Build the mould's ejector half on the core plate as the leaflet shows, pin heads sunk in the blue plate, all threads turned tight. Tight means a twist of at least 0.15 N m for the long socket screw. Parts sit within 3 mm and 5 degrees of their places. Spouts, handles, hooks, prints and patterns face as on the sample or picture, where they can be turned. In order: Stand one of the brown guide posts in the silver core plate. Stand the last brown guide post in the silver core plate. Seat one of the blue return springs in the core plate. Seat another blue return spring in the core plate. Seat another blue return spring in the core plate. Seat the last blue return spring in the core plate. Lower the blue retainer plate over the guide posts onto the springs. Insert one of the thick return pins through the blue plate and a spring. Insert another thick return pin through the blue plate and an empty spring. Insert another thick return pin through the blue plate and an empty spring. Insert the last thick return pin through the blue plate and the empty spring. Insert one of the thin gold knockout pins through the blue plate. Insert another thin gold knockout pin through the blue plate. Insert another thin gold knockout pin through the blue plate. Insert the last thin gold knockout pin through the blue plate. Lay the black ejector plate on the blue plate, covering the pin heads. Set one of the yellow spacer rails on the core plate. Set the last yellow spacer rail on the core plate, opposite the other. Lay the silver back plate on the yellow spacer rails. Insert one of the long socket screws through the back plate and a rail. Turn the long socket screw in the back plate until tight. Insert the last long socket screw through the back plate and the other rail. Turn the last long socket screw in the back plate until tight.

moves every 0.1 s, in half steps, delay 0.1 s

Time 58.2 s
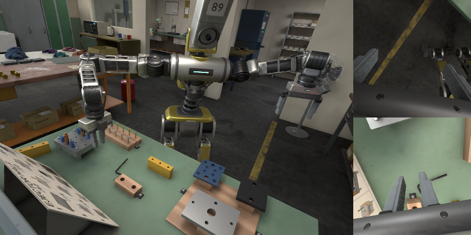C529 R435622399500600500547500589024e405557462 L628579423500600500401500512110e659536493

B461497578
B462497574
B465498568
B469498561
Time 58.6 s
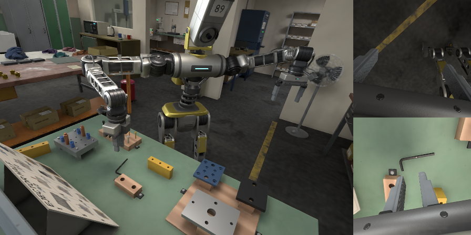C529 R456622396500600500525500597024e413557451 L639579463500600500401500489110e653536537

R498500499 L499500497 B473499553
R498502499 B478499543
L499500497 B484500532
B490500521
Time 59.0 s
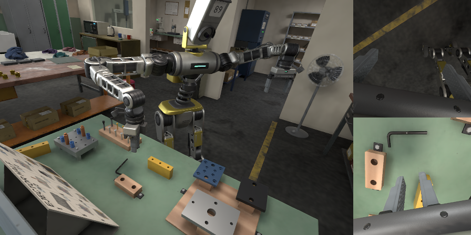C529 R470622397500600500511500599024e418557446 L641579490500600500403500475110e645536562

R498502499 L500500496 B495500509
R498500499500502500500
L499500497
R500500500
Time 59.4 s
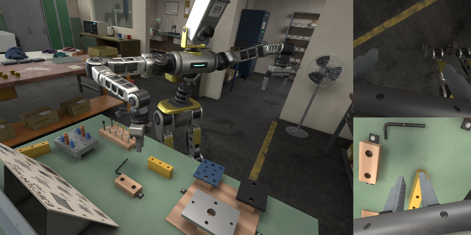C529 R472622397500600500509500600024e419557445 L640579494500600500404500472110e644536565

hold
hold
hold
hold
R520502497500490500540
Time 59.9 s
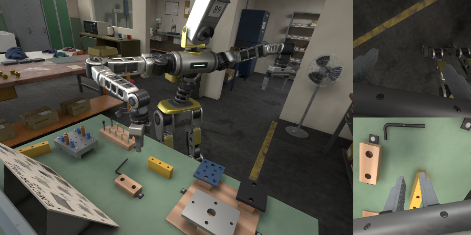C529 R472622397500600500509500600024e419557445 L641579494500600500404500472110e644536565

R542502492500480500540
R562504489500472500540
R571504489500468500540
R573504490500466500540
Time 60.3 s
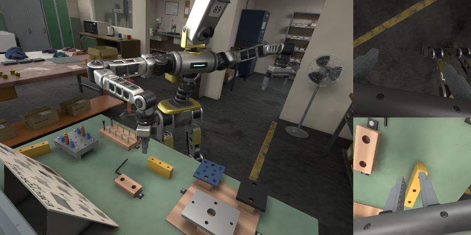C529 R481623396500600500494500600024e425562438 L641579494500600500404500472110e644536565

R571504489500464500540
R568504490500464500540
R566504489500464500540
R569504488498466499526
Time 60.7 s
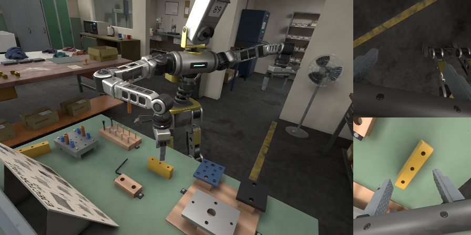C529 R496624394500600500468500595099e435567429 L641579494500600500404500472110e644536565

R576506487498466499500
R586506485500466500500
R595508485500466500500
R595506485500464500500
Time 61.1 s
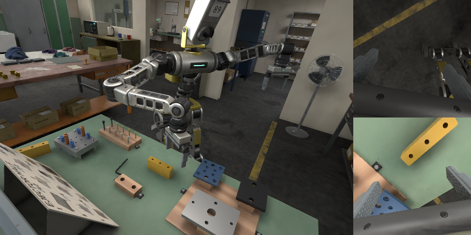C529 R513625391500600500445500584110e451572421 L641579494500600500404500472110e644536565

R588506486498464499500
R579506486498464499500
R571508489500466500500
R561506490500466500500
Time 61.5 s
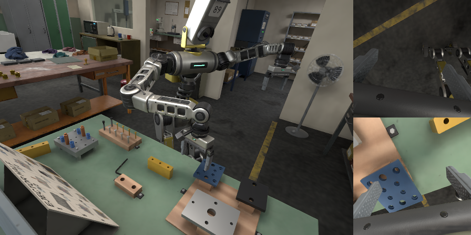C529 R531626388500600500425500566110e467574417 L641579494500600500404500472110e644536565

R551508492498468499500
R547516492498478499500
R542522492
R527516496
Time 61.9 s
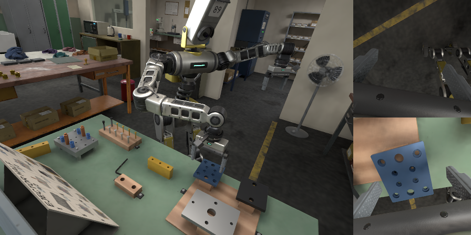C529 R542629386500600500414500551110e478575416 L641579494500600500404500472110e644536565

hold
hold
hold
R499516502
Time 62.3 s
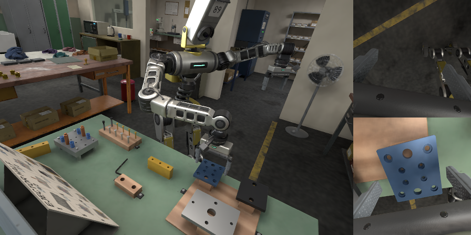C529 R544630386500600500414500551110e479575416 L641579494500600500404500472110e644536565

R500530504500498500500
R500538504
R499536502
R500524500
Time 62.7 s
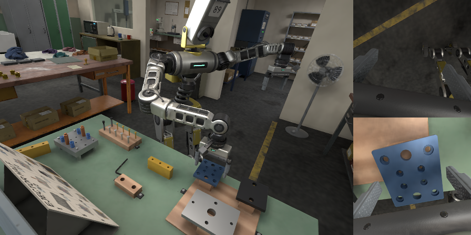C529 R544637386500600500413500550110e479578417 L641579494500600500404500472110e644536565

hold
hold
R500500500500500500460
R500500500500500500460
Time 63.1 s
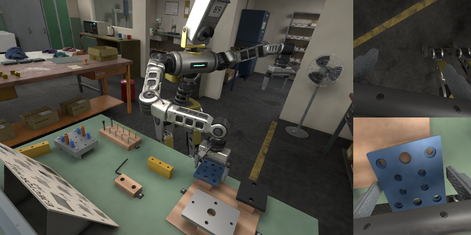C529 R544639386500600500413500550108e479579417 L641579494500600500404500472110e644536565

R500500500500500500460
R500500500500500500490
R500496500500500500490
R500484500500500500490
R500468500
R501454498
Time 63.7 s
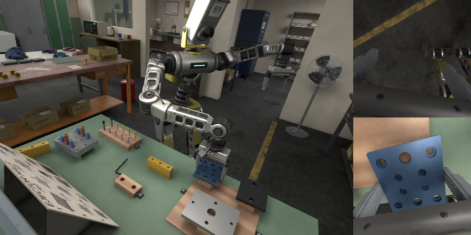C529 R544636386500600500413500550098e479578417 L641579494500600500404500472110e644536565

R500450500
R502466501
hold
R500496500
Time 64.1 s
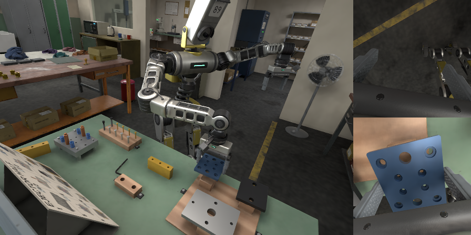C529 R544630386500600500413500550098e479575416 L641579494500600500404500472110e644536565

hold
B500500499
B500500494
B500500484
B500500472
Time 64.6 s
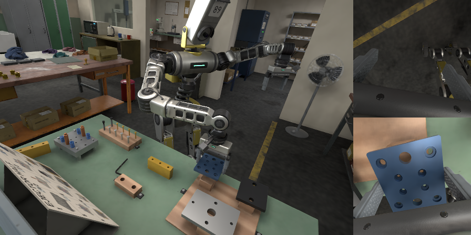C529 R543630386500600500414500551098e476575417 L640579492500600500404500473110e644536562

L498500499 B500500460
B500500450
R497494501 L498500499 B500500441
B500500433
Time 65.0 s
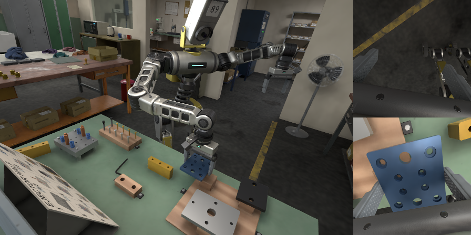C529 R525630384500600500421500561098e461575424 L635579477500600500401500486110e648535544

R497496501 B500500427
B500500423
L500500500 B500500421
B500500420
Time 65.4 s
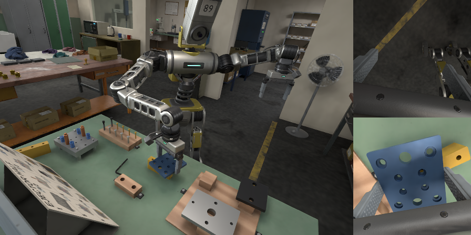C529 R493630387500600500436500577098e439575440 L621579454500600500400500508110e648535515

B500500421
B500500424
B500500429
B500500436
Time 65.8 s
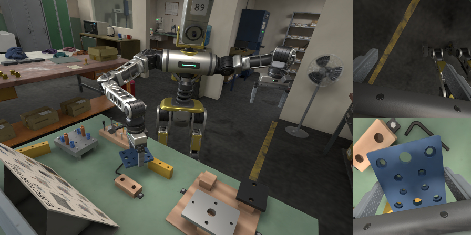C529 R461630397500600500456500590098e422575461 L601579432500600500405500530110e642535487

B500500445
B500500454
R503494499 B500500464
L504498502 B500500475
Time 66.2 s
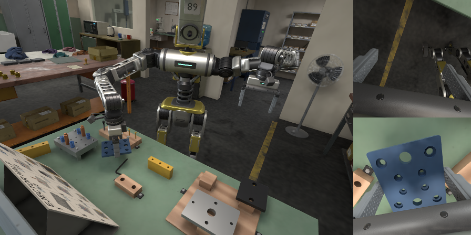C529 R442631408500600500470500595098e413575476 L585579421500600500411500545110e635535470

B500500487
R503494499 L504500502
hold
hold
